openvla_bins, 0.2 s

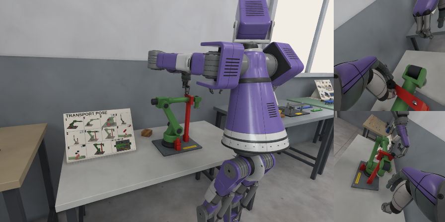R 377 -145 1315, 0 96 28, -100 0 -1, 41, tips 15 19 124, 24 75 125, 6 75 126, -10 40 66. L 148 -138 1262, -4 96 29, -12 28 -95, 26, tips 15 -26 124, 24 -66 125, 6 -67 125, -10 -41 66. Base. Camera 614, 4 -96 -29

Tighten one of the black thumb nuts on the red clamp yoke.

128 128 128 128 128 128 110 128 128 128 128 128 128 128 128 128 128 128 128 128 128 127 125 161 137 52 128 127 128 128 131 128 128 130 128 128 128 128 128 128 128
